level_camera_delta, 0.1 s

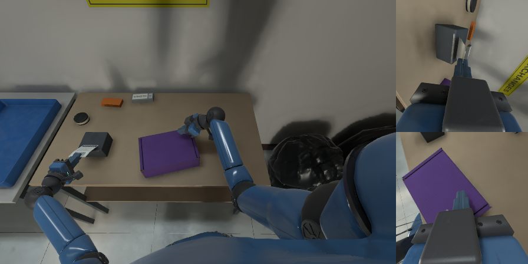R -82 708 511, -69 70 18, 25 0 97, 0. L -534 715 378, 1 40 92, 0 -92 40, 0. Base. Camera 848, 0 81 58, 100 0 0

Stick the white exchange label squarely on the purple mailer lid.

R500501501 L510458489492499500499 B500500500
